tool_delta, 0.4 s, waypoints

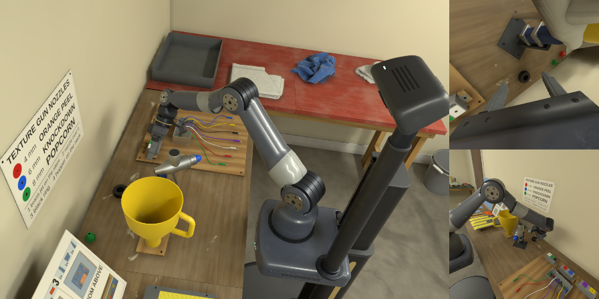R -174 1026 1040, -27 81 -52, -5 -55 -83, 73. Base. Camera 1186, 7 68 73, 99 -10 0

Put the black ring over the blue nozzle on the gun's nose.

R453504570531525470505 B500500500
